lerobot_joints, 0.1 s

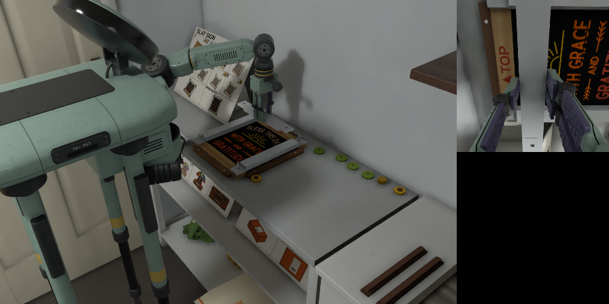R joints -66 112 76 100 65 99 52, 687 94 104, -1 -1 -100, -100 0 1, 35. Torso joints 569. Base. Camera -187 -972 848, 46 70 -55, 81 -58 -5
{"j1.pos": -66.1, "j2.pos": 112.0, "j3.pos": 76.4, "j4.pos": 99.6, "j5.pos": 65.1, "j6.pos": 99.0, "j7.pos": 51.9, "grip.pos": 29, "t1.pos": 569.5, "forward.pos": 0.0, "left.pos": 0.0, "turn_left.pos": 0.0}

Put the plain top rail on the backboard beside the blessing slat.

{"j1.pos": -59.3, "j2.pos": 110.5, "j3.pos": 80.2, "j4.pos": 92.1, "j5.pos": 68.7, "j6.pos": 98.3, "j7.pos": 54.0, "grip.pos": 23, "t1.pos": 570.1, "forward.pos": 0.0, "left.pos": 0.0, "turn_left.pos": 0.0}
